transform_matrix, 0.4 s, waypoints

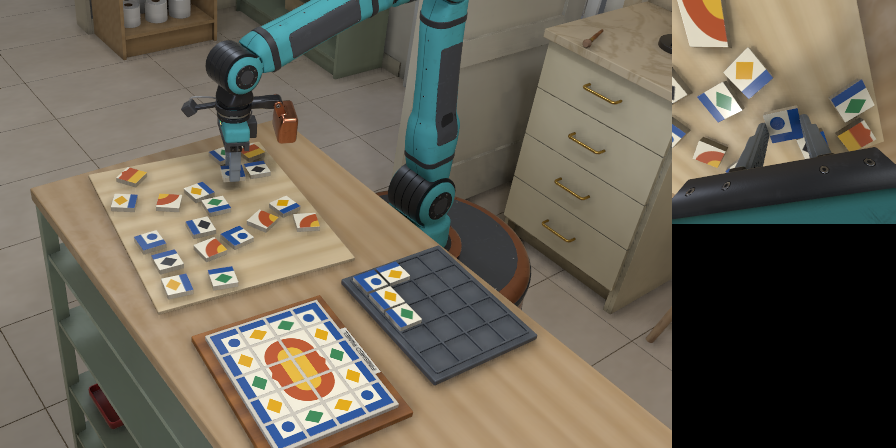R 634 -87 906, 0 0 -100, -50 -86 0, 44. Camera 1524 989 1824, -60 -53 -60, -71 70 9
matrix: 0.865 -0.502 0.002 0.634 -0.502 -0.865 0.004 -0.087 0.000 -0.004 -1.000 0.906; gripper: 0.044

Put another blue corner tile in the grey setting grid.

matrix: 0.909 -0.417 0.003 0.595 -0.417 -0.909 0.000 0.043 0.002 -0.001 -1.000 0.933; gripper: 0.035
